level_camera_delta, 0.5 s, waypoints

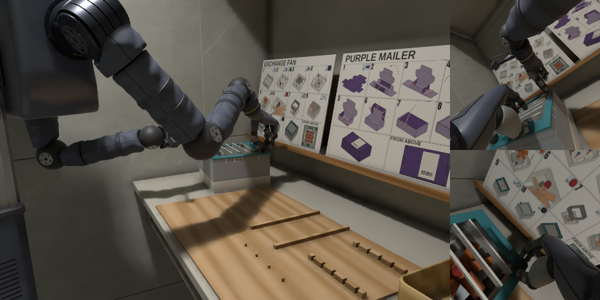R 121 247 1154, 0 100 0, 82 0 57, 23, tips 14 28 124, 24 66 125, 6 67 125, -9 40 63, -21 39 57. L -37 244 1133, 63 69 36, -59 73 -35, 11, tips 15 -29 124, 15 -66 125, 6 -44 74, -10 -40 66, -21 -40 59. Base. Camera 1189, -1 22 98, 100 3 0

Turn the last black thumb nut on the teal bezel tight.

R503501499500379501504t500498500i500502500m500501500r500500502l500500502 L500509501500500501519t498520502i500500500m500500500r500500500l500500500 B500500500
